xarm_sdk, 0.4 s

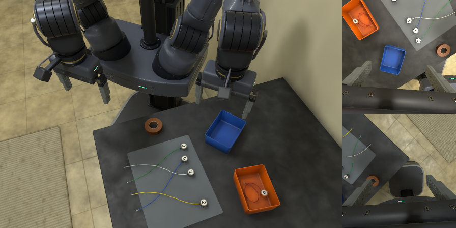R 443 51 1029, 0 0 -100, 0 -100 0, 110. L 354 394 1032, 0 0 -100, 0 -100 0, 110. Camera 785 437 1567, -54 -23 -81, -38 92 0
right.set_servo_cartesian([442.6, 51.1, 1028.5, 179.9, 0.1, 0.0])
right.set_gripper_position(850)
left.set_servo_cartesian([353.9, 394.0, 1031.7, 179.9, 0.0, -0.1])
left.set_gripper_position(850)

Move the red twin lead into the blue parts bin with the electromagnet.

right.set_servo_cartesian([443.0, 51.5, 1028.1, 179.9, 0.1, 0.0])
left.set_servo_cartesian([372.6, 435.7, 1008.6, 179.7, 0.2, -11.6])
left.set_gripper_position(541)
